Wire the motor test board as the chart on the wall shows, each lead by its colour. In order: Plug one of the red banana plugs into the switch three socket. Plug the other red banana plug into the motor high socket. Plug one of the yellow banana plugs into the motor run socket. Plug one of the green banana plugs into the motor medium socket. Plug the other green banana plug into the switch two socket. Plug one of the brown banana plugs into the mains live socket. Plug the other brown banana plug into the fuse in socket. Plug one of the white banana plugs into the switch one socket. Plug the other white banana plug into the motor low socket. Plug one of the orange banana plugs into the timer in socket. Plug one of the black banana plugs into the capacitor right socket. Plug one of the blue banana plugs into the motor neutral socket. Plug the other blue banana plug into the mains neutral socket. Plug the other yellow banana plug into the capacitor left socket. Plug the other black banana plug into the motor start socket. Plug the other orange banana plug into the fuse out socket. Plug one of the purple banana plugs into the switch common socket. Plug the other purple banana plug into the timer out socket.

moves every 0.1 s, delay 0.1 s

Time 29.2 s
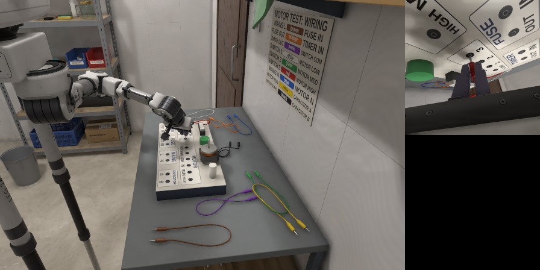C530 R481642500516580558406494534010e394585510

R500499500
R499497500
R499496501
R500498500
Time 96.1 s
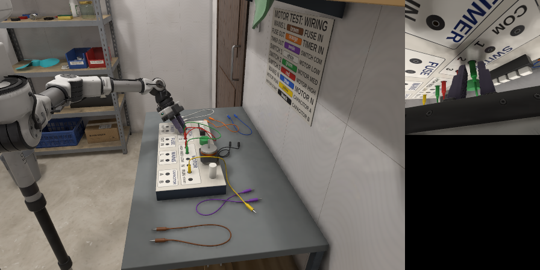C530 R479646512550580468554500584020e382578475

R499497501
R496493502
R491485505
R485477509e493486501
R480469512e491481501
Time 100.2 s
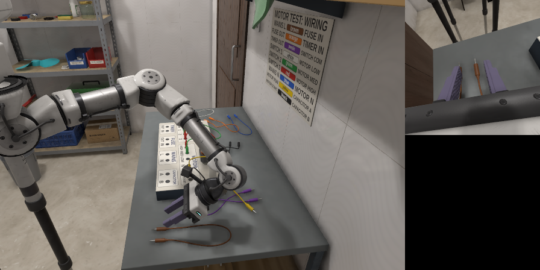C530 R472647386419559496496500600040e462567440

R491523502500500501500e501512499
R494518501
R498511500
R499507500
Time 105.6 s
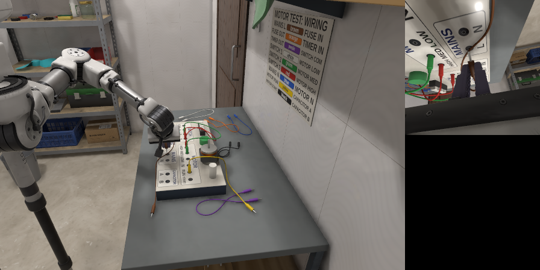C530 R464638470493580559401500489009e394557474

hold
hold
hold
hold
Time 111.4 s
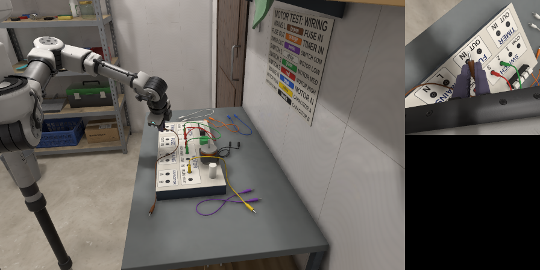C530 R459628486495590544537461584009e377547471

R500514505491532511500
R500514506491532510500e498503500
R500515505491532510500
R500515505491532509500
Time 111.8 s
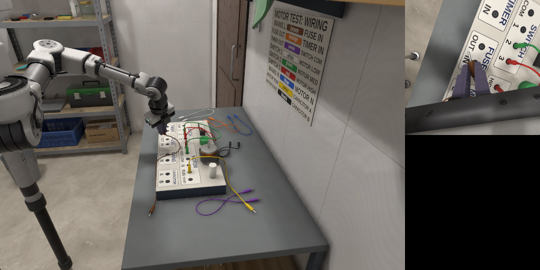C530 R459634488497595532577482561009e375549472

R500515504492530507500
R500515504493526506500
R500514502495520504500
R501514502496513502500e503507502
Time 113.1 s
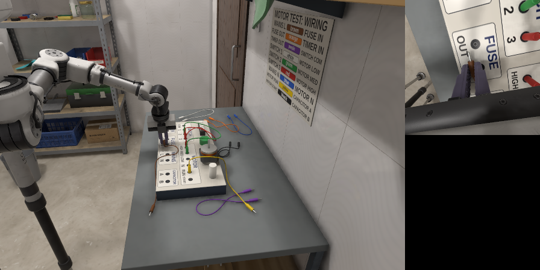C530 R459647491498598518599500511009e376557473

R500501500
hold
hold
hold
hold
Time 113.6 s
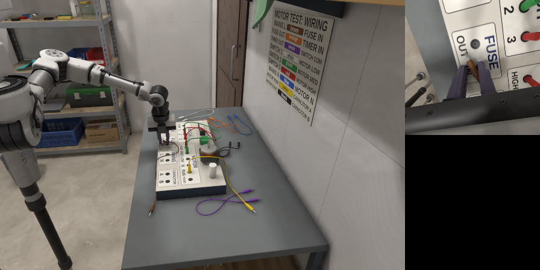C530 R459647491498598518599500511020e376557473

R500497500
R500493500501500500520
R500488499503500501500
R500484498506500501500
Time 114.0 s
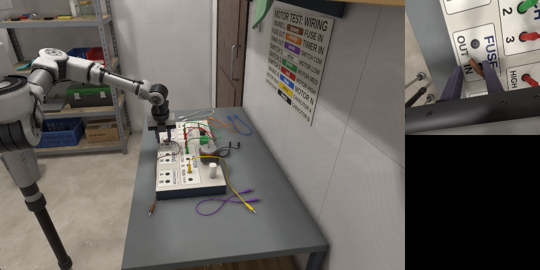C530 R459645491498598520599500511040e376556473

R501483497514500502500
R501484495521500503500
R501487493527500504500
R501488492530500504500
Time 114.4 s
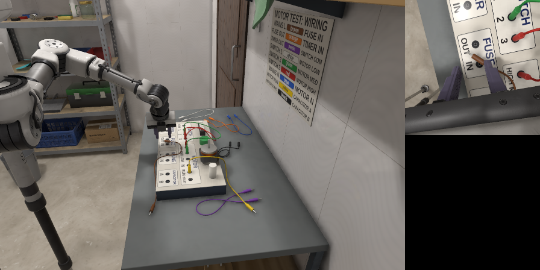C530 R459639489495591542599500511040e379549472

R501488492530500503500e534500501
R501489492527500503500e531510503
R501492494521499502500
R501494496514499502500
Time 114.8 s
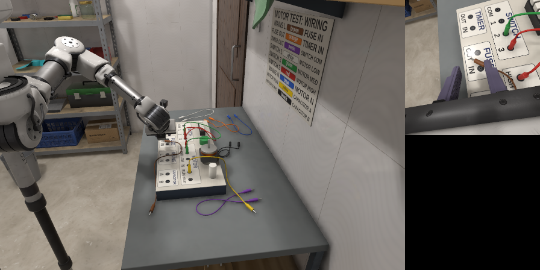C530 R459634486492566575599500511040e392548472

R500498498507500501500
hold
hold
hold
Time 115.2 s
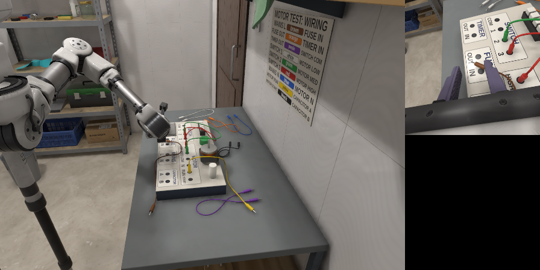C530 R460633485491558581599499511040e397549472

R501497500498497500500
R501494501497494499500
R500491502496489498500
R501488503494484496500
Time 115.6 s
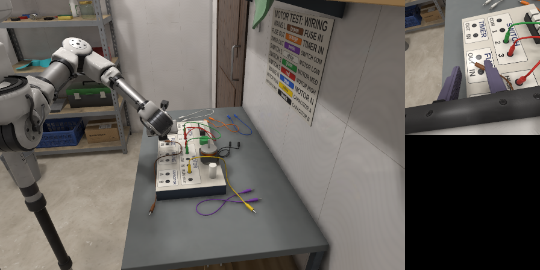C530 R460631485487561578599499517040e397549472

R503488506492478495500
R504491509491474495500e511506500
R505498510492471496500e519499498
R506504509493471497500e525496496
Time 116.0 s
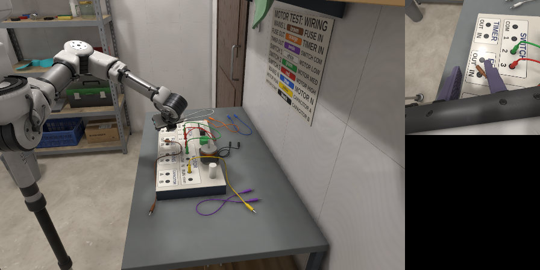C530 R461627488467570563587497549040e399551473

R505507508494475498500e525496495
R504507506496480499500e519503497
R502506504498486499500
R501505502499491500500
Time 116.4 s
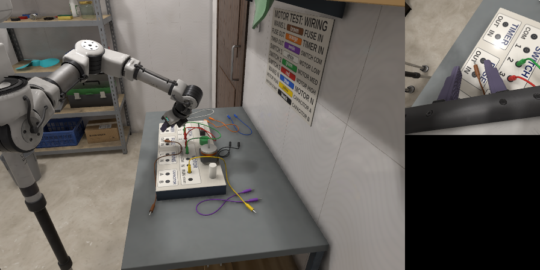C530 R463630491450575543565500576040e409550471

R501503501499496500500
hold
hold
hold
R498507501501500500484
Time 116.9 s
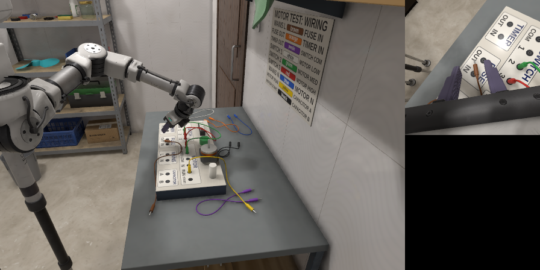C530 R463631492448576539560500580040e410553471

R497516503
R496524504
R496528504
R497526503
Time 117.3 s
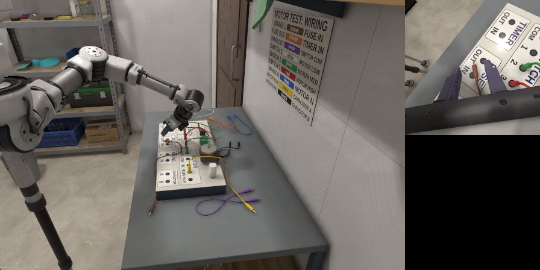C530 R462637493448575540560500580039e410556472

R498521501500501501500e505508500
R500513500e503506500
R501507500500500500500e502504500
hold
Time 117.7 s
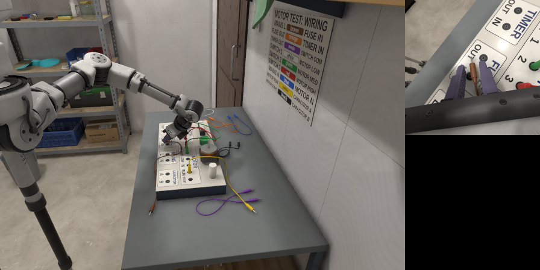C530 R461646493447575540561500579024e412561472

R500500500
hold
R500500500500500500476
hold
hold
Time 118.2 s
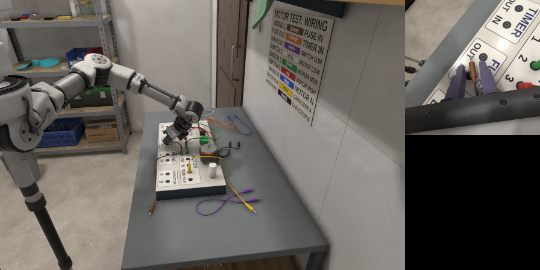C530 R461646493447575540561500580024e412561472

hold
hold
hold
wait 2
R500497500
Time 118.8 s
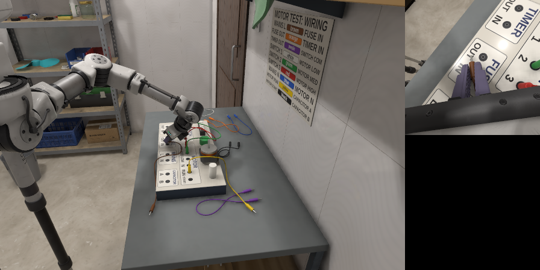C530 R461646493447575540561500580009e412561472

R500493500499500500500
R500486499496501499500
R500481498491503498500
R500476496485505497500
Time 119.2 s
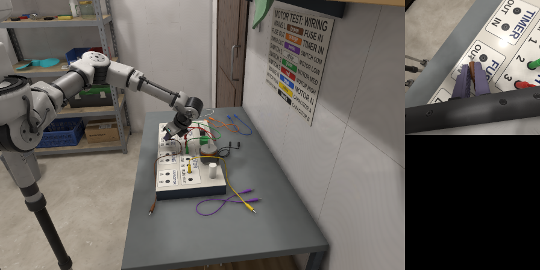C530 R462642493448577537562503579009e411560472

R500472495479507495500
R500471494474509493500e473489502
R500471493472510491500
R501472492472512489500
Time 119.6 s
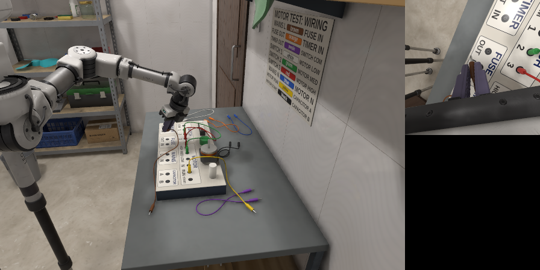C530 R462631491458590515571522567009e401555473

R501475491472512488500
R502479489473512486500e479511502
R502482487474513484500e481514502
R502488484475513482500e480521502
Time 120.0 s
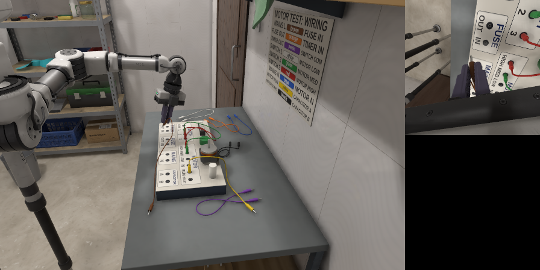C530 R462620486476596483586529542009e390557474

R502494482476512481500e479527501
R502502480478511481500
R503509480481510482500
R502518482485507485500
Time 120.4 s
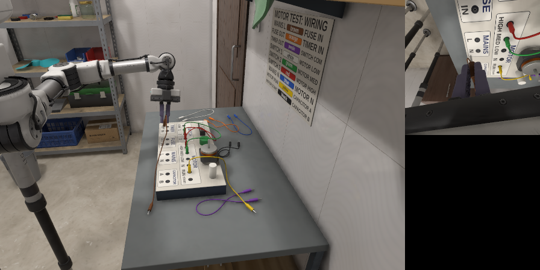C530 R463619478496588453597514518009e382568475

R502526485489505489500e491531497
R501531489494503493500e494524497
R501533493498501497500
R500528496
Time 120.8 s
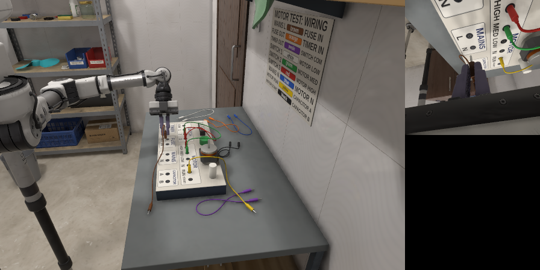C530 R464630472505581442599502510009e378581474

R500521498500500500500
R500513499
R500507500
R500503500
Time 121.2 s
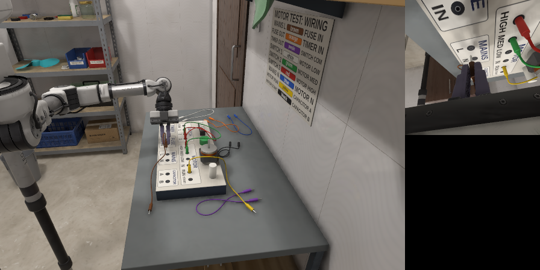C530 R464638471505581441599501510009e377587473

hold
hold
hold
R501504499500500499500
R502507498
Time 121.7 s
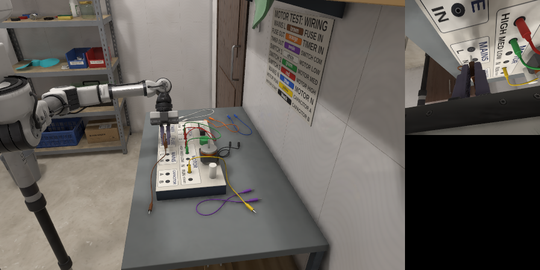C530 R464638471505581441599501510009e377588473

R501509498
R501509499500500499500e500501500
R500509500
R500508501
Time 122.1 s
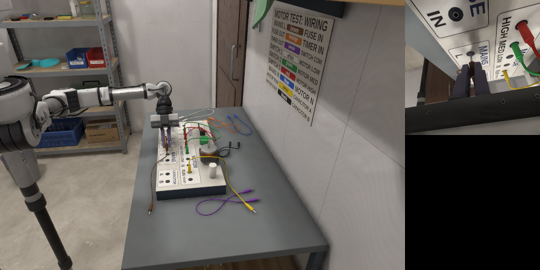C530 R465642471506581441599500510009e377589473

R500510500
R500513500
R500514500
R500514500
